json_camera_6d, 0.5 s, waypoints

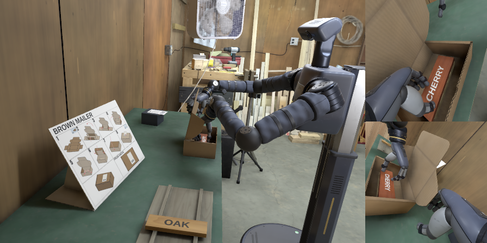R 78 -43 1595, -28 96 6, -63 -14 -77, 42, tips 15 19 124, 21 75 125, 3 76 125, -12 76 121, -27 78 109. L 106 89 1395, 5 97 23, 74 12 -66, 41, tips 15 -19 125, 21 -73 125, 4 -76 125, -13 -76 122, -27 -78 109. Base. Camera 579, 6 -95 -31
{"right": {"position": [0.078, -0.043, 1.595], "rotation": [0.728, 0.249, -0.639, -0.627, -0.138, -0.767], "gripper": 0.042, "thumb": [0.015, 0.019, 0.124], "index": [0.021, 0.075, 0.125], "middle": [0.003, 0.076, 0.125], "ring": [-0.012, 0.076, 0.121], "little": [-0.027, 0.078, 0.109]}, "left": {"position": [0.106, 0.089, 1.395], "rotation": [0.673, -0.199, 0.712, 0.738, 0.118, -0.665], "gripper": 0.041, "thumb": [0.015, -0.019, 0.125], "index": [0.021, -0.073, 0.125], "middle": [0.004, -0.076, 0.125], "ring": [-0.013, -0.076, 0.122], "little": [-0.027, -0.078, 0.109]}, "base": [0.000, 0.000, 0.000]}

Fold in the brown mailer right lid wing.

{"right": {"position": [0.105, -0.031, 1.569], "rotation": [0.652, 0.271, -0.708, -0.696, -0.159, -0.701], "gripper": 0.042, "thumb": [0.015, 0.019, 0.124], "index": [0.021, 0.076, 0.126], "middle": [0.003, 0.076, 0.125], "ring": [-0.013, 0.076, 0.121], "little": [-0.027, 0.078, 0.109]}, "left": {"position": [0.106, 0.103, 1.397], "rotation": [0.673, -0.196, 0.714, 0.737, 0.085, -0.671], "gripper": 0.052, "thumb": [0.015, -0.019, 0.125], "index": [0.022, -0.090, 0.126], "middle": [0.003, -0.081, 0.127], "ring": [-0.013, -0.076, 0.122], "little": [-0.027, -0.077, 0.109]}, "base": [0.000, 0.000, 0.000]}
